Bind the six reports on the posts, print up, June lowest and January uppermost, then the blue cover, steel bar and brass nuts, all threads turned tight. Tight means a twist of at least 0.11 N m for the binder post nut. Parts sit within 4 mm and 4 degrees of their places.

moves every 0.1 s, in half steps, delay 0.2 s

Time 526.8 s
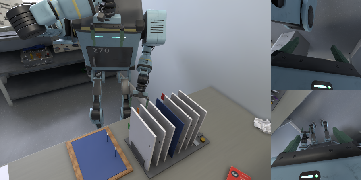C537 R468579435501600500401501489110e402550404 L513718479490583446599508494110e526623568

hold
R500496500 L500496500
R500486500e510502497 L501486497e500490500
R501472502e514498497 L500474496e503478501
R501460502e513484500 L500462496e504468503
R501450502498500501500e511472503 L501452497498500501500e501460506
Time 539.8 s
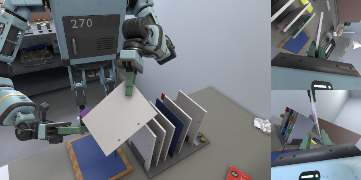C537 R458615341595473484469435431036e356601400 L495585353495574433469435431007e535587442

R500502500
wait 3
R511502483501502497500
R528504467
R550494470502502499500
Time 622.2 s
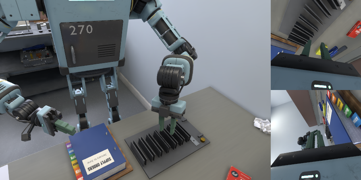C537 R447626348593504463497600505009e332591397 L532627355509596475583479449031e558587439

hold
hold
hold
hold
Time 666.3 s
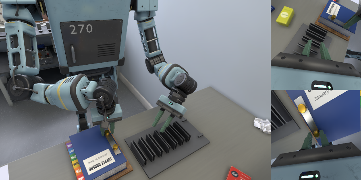C537 R475645362500600500414500449027e400600375 L526636364452570447426501568030e530615465

R500500500501382502500
R500500500500382500500
R498500501502380499500
R497500499501380502500e499462467
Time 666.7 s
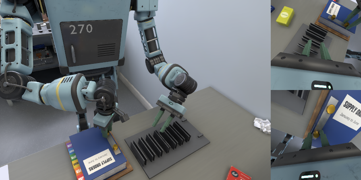C537 R475645362500600500486500401027e398593367 L526636364452570447426501568030e530615465

R499500498500382500500
R500500500500382500500
R500500500500380500500
R500500500501380502500
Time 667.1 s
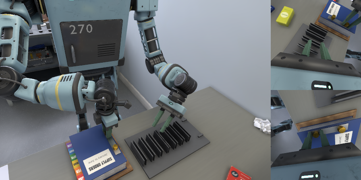C537 R475645362500600500569500427027e398586361 L526636364452570447426501568030e530615465

R500500500501382502500
R500500500500382500500
R499500498500382500500
R500500500502380499500
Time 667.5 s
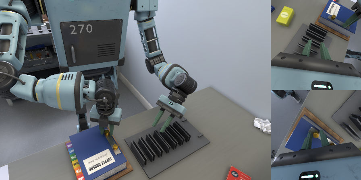C537 R475645362500600500598500519027e399579357 L526636364452570447426501568030e530615465

R500500500503380501500
R499500498500398500473
R500498500500480500500
R500500500500568500500
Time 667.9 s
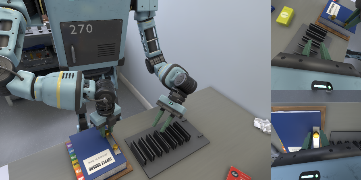C537 R475645362500600500560500580022e400574354 L526636364452570447426501568030e530615465

R500500500500612500500e494520510
R500498500500620500500
R500498500500620500500
R500498500500620500500
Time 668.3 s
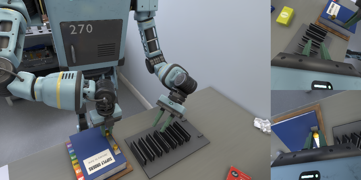C537 R475645362500600500597500526018e399578356 L526636364452570447426501568030e530615465

R500498500500620500500
R500498500500620500500
R500498500500618500500
R501498502500618500500
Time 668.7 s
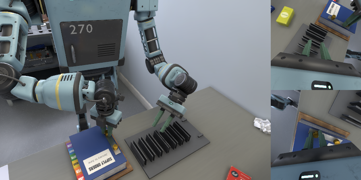C537 R475645362500600501580500440018e398585360 L526636364452570447426501568030e530615465

R501498502500620500500e500528522
R501498502500620500500
R501498502500618500500
R501498502500618500500
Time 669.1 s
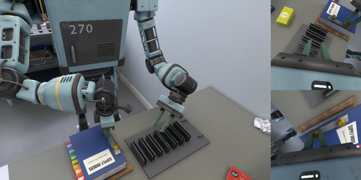C537 R475645361500600500492500400018e398591365 L526636364452570447426501568030e530615465

R501496502500620500500
R502496504499620498500
R504496503499618498500e509530534
R504496503500618500500
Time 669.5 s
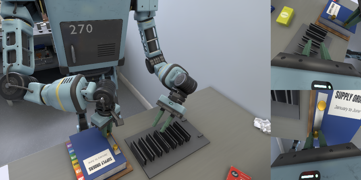C537 R474645361500600500417500444018e399599373 L526636364452570447426501568030e530615465

R504496503500618500500
R504496503499620498500
R504494503499620498500
R504494503501618497500e522522547
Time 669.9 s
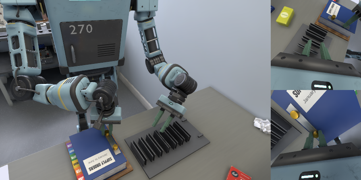C537 R474645361499600500402499519018e402606382 L526636364452570447426501568030e530615465

R505494502501618497500
R505494502499610498500
R505494502499570498500
hold
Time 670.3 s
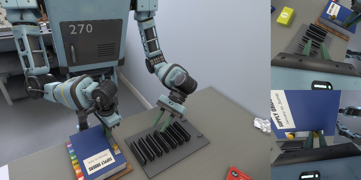C537 R474645361500600500451500587018e407610393 L526636364452570447426501568030e530615465

hold
hold
R505494502499448498510e487490471
R505494502499398498509
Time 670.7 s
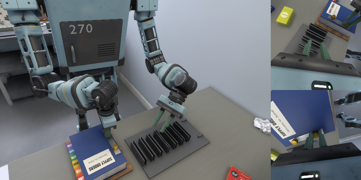C537 R474645361500600500457500590018e408611395 L526636364452570447426501568030e530615465

R504494503500380500500
R498502501500380500500
R499502498502380499500
R499500498500382500500e481468447
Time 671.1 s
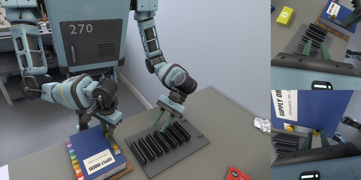C537 R475645362500600500403500524027e403607384 L526636364452570447426501568030e530615465

R500500500500382500500
R498502501501380502500
R500500500501380502500
R499500498500382500500
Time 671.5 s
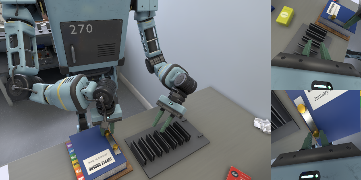C537 R475645362500600500421500439027e399600374 L526636364452570447426501568030e530615465

R500500500502382499500
R498500501501382502500
R500500500500382500500
R500500500500380500500
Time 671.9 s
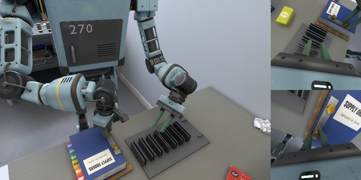C537 R475645362500600500486500401027e398593366 L526636364452570447426501568030e530615465

R500500500501380502500
R499500498501382502500
R499500498502382499500e501462475
R500500500502380499500
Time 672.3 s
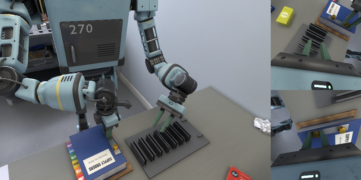C537 R475645362500600500576500435027e398586361 L526636364452570447426501568030e530615465

R500498500500380500500
R498500501500382500500
R500498500500382500500
R500500500500380500500
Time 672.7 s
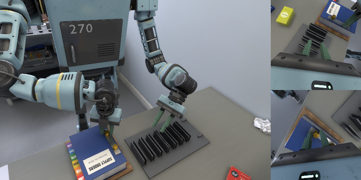C537 R475645362500600500600500508027e399578356 L526636364452570447426501568030e530615465

R500500500500380500500
R499500498500398500473
R500500500500480500500
R502500499500568500500
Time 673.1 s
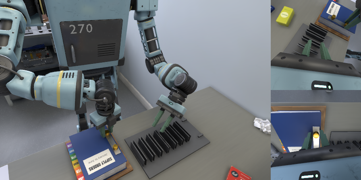C537 R475645362500600500560500580024e400573354 L526636364452570447426501568030e530615465

R500500500500612500500
R500498500500620500500e495524512
R500498500500620500500
R499498498500620500500
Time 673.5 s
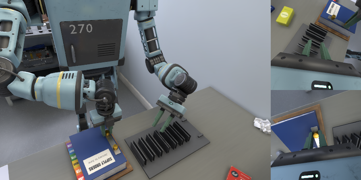C537 R475645362500600500599500515018e399578356 L526636364452570447426501568030e530615465

R499498498500620500500
R499498498500620500500
R500498500500620500500
R500498500500620500500e498528519
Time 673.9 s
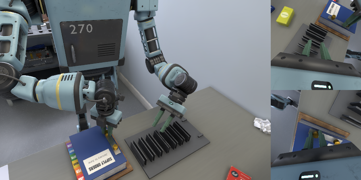C537 R475645362500600501580500440018e398584360 L526636364452570447426501568030e530615465

R500498500500618500500
R500498500500618500500
R500498500498620501500
R501498502500620500500
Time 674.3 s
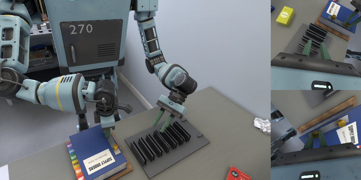C537 R475645362500600501504501400018e398591365 L526636364452570447426501568030e530615465

R501496502500618500500
R501496502500618500500e505530531
R502496504499620498500
R502496504499620498500
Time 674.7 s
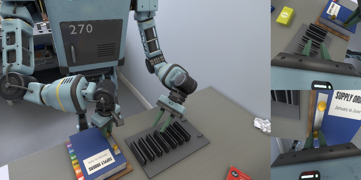C537 R475645361500600500417500444018e399598372 L526636364452570447426501568030e530615465

R502496504500618500500
R505496504500618500500
R505494504499618498500e519526544
R505494504499618498500
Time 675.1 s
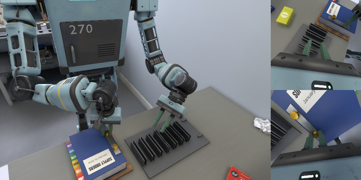C537 R474645361499600500402499519018e402605382 L526636364452570447426501568030e530615465

R506494503501618497500
R506494503501612497500
R506494503499570498500e517510529
R505494502499524498500
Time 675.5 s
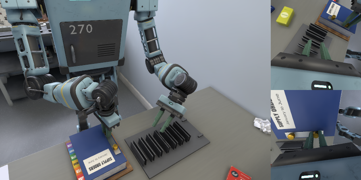C537 R474646361499600500451499587018e407611393 L526636364452570447426501568030e530615465

hold
hold
R505494502501448497510
R505494502501398497509
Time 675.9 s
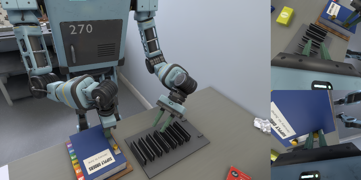C537 R474646361499600500461500592018e407611393 L526636364452570447426501568030e530615465

R503498501500380500500
R500502500500380500500e476472445
R500502500500382500500
R498500501500382500500
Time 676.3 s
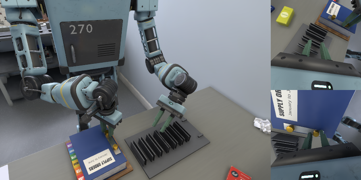C537 R475645362500600500406500535027e403606383 L526636364452570447426501568030e530615465

R498502501500380500500
R499500498502380499500
R500500500503382501500
R500500500501382502500
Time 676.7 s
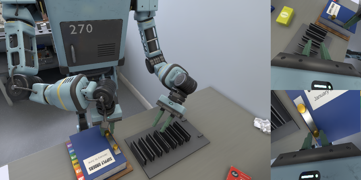C537 R475645362501600500414500448027e399600374 L526636364452570447426501568030e530615465

R500500500500380500500e495462460
R499500498500380500500
R499500498500382500500
R500500500500382500500
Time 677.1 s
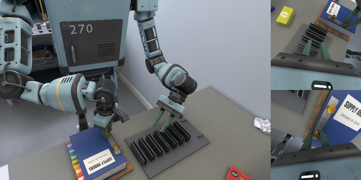C537 R475645362500600500487500401027e398592365 L526636364452570447426501568030e530615465

R500500500500382500500
R499500498500382500500
R499500498501380502500
R500500500501380502500
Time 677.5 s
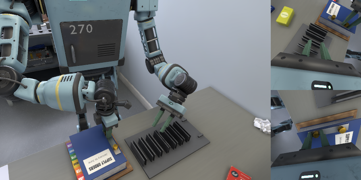C537 R475645362500600500576500435027e398585360 L526636364452570447426501568030e530615465

R500498500500382500500
R500498500500382500500
R500500500500380500500
R500500500500380500500
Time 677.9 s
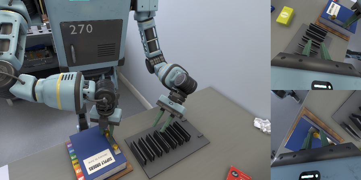C537 R475645362500600500598500519027e399579356 L526636364452570447426501568030e530615465

R499500498501380502500
R500500500501398502473
R500500500502480499500
R500500500501570497500e496510505
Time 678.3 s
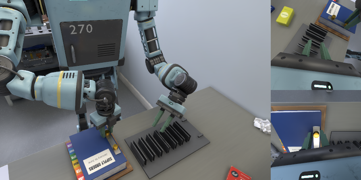C537 R475645362500600500558500581019e401573353 L526636364452570447426501568030e530615465

R499500498500612500500
R500498500500618500500
R500498500500620500500
R500498500500620500500
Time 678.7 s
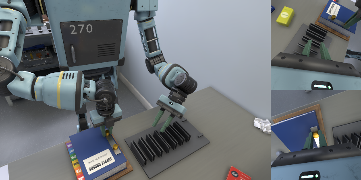C537 R475645362500600500597500526018e399577355 L526636364452570447426501568030e530615465

R500498500500620500500
R500498500500620500500
R500498500500620500500
R500498500500618500500
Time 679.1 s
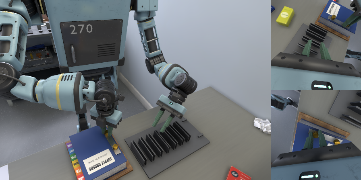C537 R475645362500600500580500440018e398584359 L526636364452570447426501568030e530615465

R500498500500618500500e499526521
R500498500500620500500
R500498500500620500500
R501498502500618500500
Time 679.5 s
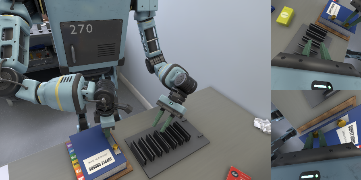C537 R475645362500600500504500400018e398591365 L526636364452570447426501568030e530615465

R501496502500618500500
R501496502500620500500
R503496501500620500500e508528532
R503496501499618498500
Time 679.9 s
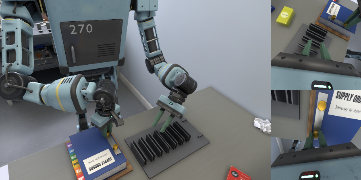C537 R475645361500600500424500435018e399598372 L526636364452570447426501568030e530615465

R504496503499618498500
R504496503499620498500
R504494503499620498500
R504494503501620497500e521526545
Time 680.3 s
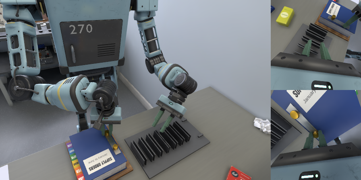C537 R474645361500600500402500518019e401605381 L526636364452570447426501568030e530615465

R505496502501620497500
R504496500500612500500
R503498501498570501500
R502498499500526500500
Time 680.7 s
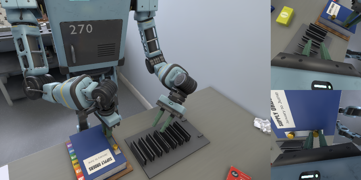C537 R475645362500600501451500587019e407610392 L526636364452570447426501568030e530615465

hold
hold
R500498500497450499510
R500500500497400499509e474480450
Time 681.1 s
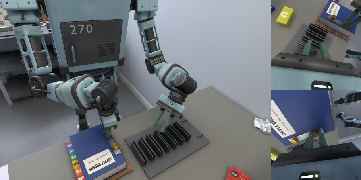C537 R475645362500600501461499592018e408611393 L526636364452570447426501568030e530615465

R500502500500382500500
R498502501501382502500
R498502501501380502500
R500500500503380501500
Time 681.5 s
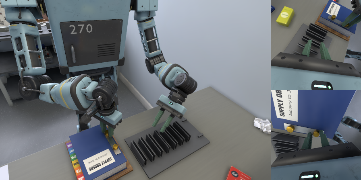C537 R475645362500600499406500535027e402606383 L526636364452570447426501568030e530615465

R500500500503382501500e484466452
R498500501500398500473
R499500498500480500500
R503498501502570499500
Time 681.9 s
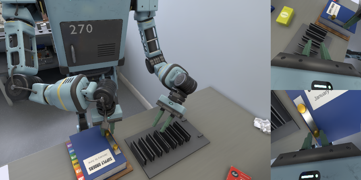C537 R475645362500600500412500453020e399599373 L526636364452570447426501568030e530615465

R503498501500612500500
R504498503499620498500e514530545
R504498503499622498500
R503498501499624498500
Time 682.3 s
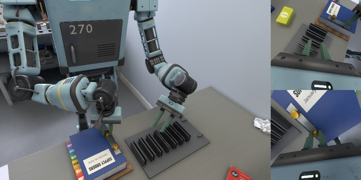C537 R474645362500600500401500516019e401604380 L526636364452570447426501568030e530615465

R504498500500624500500
R502498499500614500500e525520548
R502498499499572498500
hold
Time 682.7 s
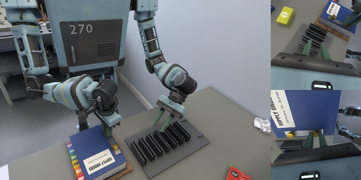C537 R475645362500600501450500586019e406610391 L526636364452570447426501568030e530615465

R500500500500506500500
hold
R500500500500502500512
hold
hold
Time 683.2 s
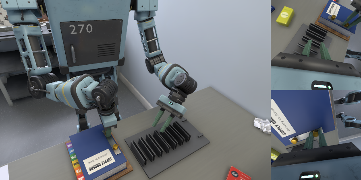C537 R475645362501600500460500592018e407610393 L526636364452570447426501568030e530615465

hold
R500498500500492500500
R500488500498452501500
R499478498498410501500
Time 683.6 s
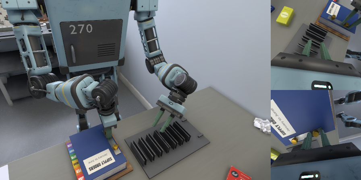C537 R475645362501600500460500592030e407610392 L526636364452570447426501568030e530615465

R499474498500392500500e481470442
R500472500501388502500e482466439
R502472499501388502500e482454430
R503476496500388500500e478436414
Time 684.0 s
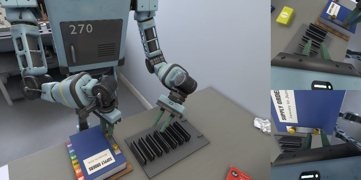C537 R475639362500600499408500538030e403605381 L526636364452570447426501568030e530615465

R503484492502386499500e482436426
R502496490503388501500e492452450
R507500487501388502500
R510500484500386500500
